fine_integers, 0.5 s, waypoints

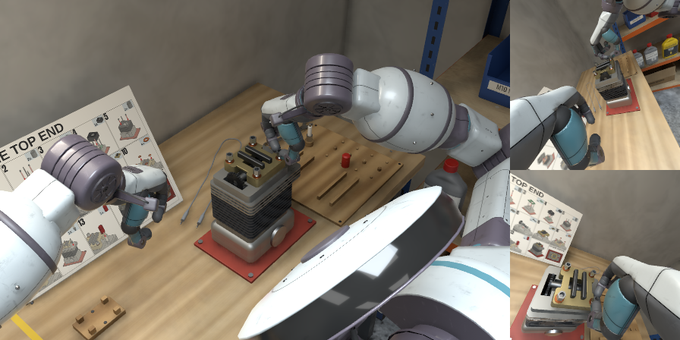R 598 -358 1046, 1 0 -100, 95 -30 1, 1, tips 24 41 133, 27 71 135, 8 55 81. L 617 -43 1047, 1 0 -100, -49 87 0, 12, tips 24 -35 134, 26 -81 136, 9 -54 93. Base. Camera -30 322 1786, 55 -53 -65, -70 -71 -1
59846,-35821,104594,25258,18564,41,121,2406,4132,13303,2710,7071,13504,849,5515,8132,61698,-4313,104708,-7979,30317,18,1202,2419,-3513,13372,2595,-8111,13581,869,-5398,9293,0,0,0

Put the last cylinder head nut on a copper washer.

59891,-35824,104580,25264,18564,30,584,2422,3716,13345,2655,7464,13521,848,5517,8123,61705,-4344,104686,-7979,30317,20,1199,2433,-3440,13381,2596,-8114,13576,870,-5400,9306,-5,-7,1
